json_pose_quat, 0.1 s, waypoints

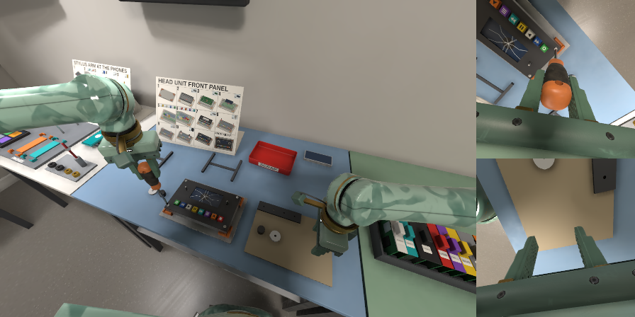R 317 -185 97, -1 0 -100, 97 -25 -1, 52. L 401 274 216, 0 0 -100, -27 96 0, 31. Base. Camera 140 8 572, 69 7 -72, 10 -100 0
{"right": {"position": [0.317, -0.185, 0.097], "rotation": [0.000, -0.791, -0.612, 0.005], "gripper": 0.052}, "left": {"position": [0.401, 0.274, 0.216], "rotation": [0.001, -0.139, 0.990, -0.001], "gripper": 0.031}, "base": [0.000, 0.000, 0.000]}

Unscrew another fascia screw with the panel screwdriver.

{"right": {"position": [0.317, -0.185, 0.096], "rotation": [0.001, -0.790, -0.613, -0.001]}, "left": {"position": [0.402, 0.273, 0.216], "rotation": [-0.001, 0.214, 0.977, -0.002], "gripper": 0.000}, "base": [0.000, 0.000, 0.001]}
